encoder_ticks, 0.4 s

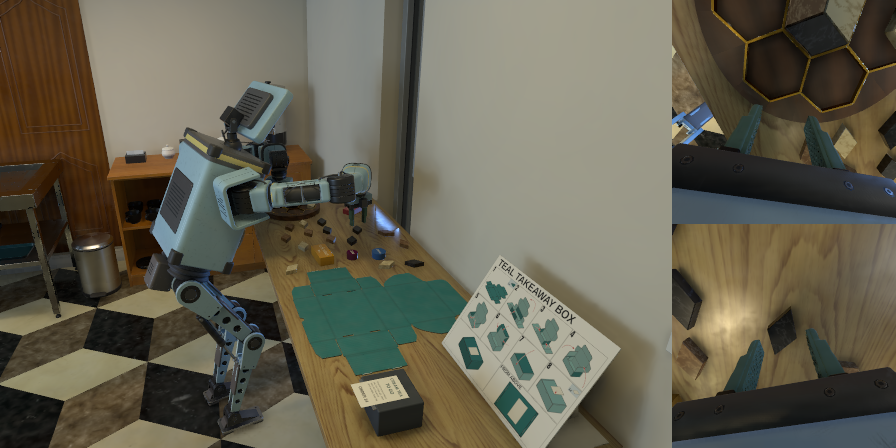R joints 125 37 -104 89 -83 81 138, 559 -214 48, 0 0 -100, 100 5 0, 52. L joints 111 28 -81 130 91 -99 -31, 335 79 75, 0 2 -100, 72 -69 -1, 52. Torso joints 411. Base. Camera -517 -1827 880, 47 79 -40, 86 -51 0
3471,2470,861,3062,1107,2974,3614,52,3307,2361,1132,3527,3083,919,1690,52,411,0,0,2048

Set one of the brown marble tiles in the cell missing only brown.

3470,2469,861,3061,1107,2973,3615,52,3305,2163,1105,3403,3053,928,1763,52,411,0,0,2048
